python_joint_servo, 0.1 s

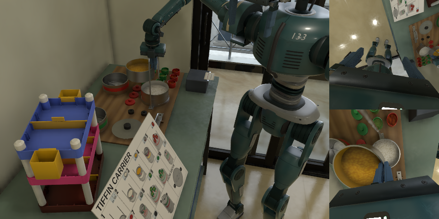R joints 47 109 -67 113 -88 73 -30, 256 -536 199, -8 -7 -99, -60 80 -1, 4. L joints 153 10 -111 77 -29 100 -120, 353 16 586, 0 0 -100, 0 -100 0, 110. Torso joints 500. Base. Camera 1080 488 916, -53 -61 -60, -75 66 -1
right.servo_j([0.817, 1.906, -1.176, 1.971, -1.544, 1.269, -0.530])
right.gripper.move(0.004)
left.servo_j([2.664, 0.177, -1.943, 1.346, -0.515, 1.745, -2.090])
left.gripper.move(0.110)
torso.move(0.500)
base.move(0.000, 0.000, 0.000)

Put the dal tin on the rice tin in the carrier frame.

right.servo_j([0.800, 1.988, -1.218, 2.164, -1.587, 1.201, -0.394])
right.gripper.move(0.000)
left.servo_j([2.664, 0.178, -1.943, 1.347, -0.515, 1.745, -2.090])
